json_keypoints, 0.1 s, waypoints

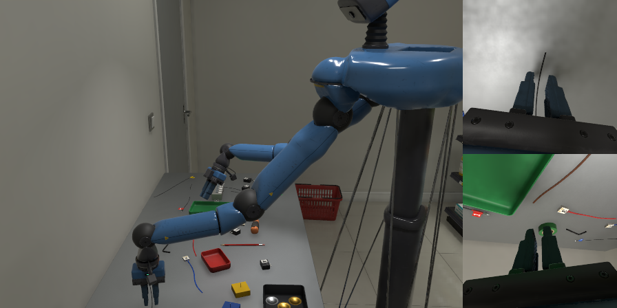R 700 38 112, 21 55 -81, -93 36 0, 13. L 482 612 33, 0 0 -100, 76 65 0, 20. Base. Camera -310 1348 853, 52 -79 -32, -84 -55 -2
{"right": {"points": [674.2, -28.3, 208.8, 715.1, 31.6, 111.8, 684.8, 43.5, 111.8]}, "left": {"points": [481.9, 612.4, 153.4, 497.1, 625.4, 33.5, 467.0, 599.4, 33.4]}, "base": [0.0, 0.0, 0.000]}

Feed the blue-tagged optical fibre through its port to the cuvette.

{"right": {"points": [674.1, -28.5, 208.9, 715.3, 31.1, 111.9, 685.1, 43.1, 111.9]}, "left": {"points": [481.5, 613.2, 151.2, 496.1, 624.3, 31.2, 468.2, 600.5, 31.2]}, "base": [-0.3, 0.3, 0.000]}
